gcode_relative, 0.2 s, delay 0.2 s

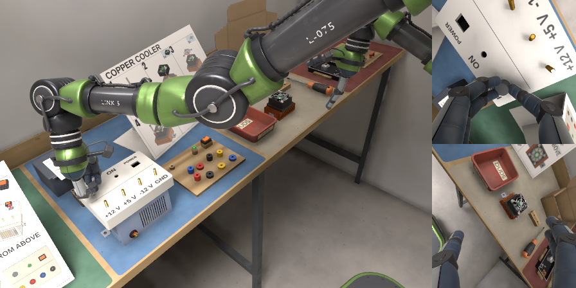R 490 -79 172, 57 14 -81, 80 -30 51, 126, tips 0 -75 146, 12 74 147, -12 74 147. L 554 624 135, 20 -13 -97, -84 49 -23, 11, tips 0 14 144, 12 -14 146, -12 -14 146. Base. Camera -106 679 703, 66 -41 -63, -57 -82 -7

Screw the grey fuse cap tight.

T2 G91 G1 X1.6 Y0.0 Z-0.1 A0.3 B0.1 C-23.6 S0.0
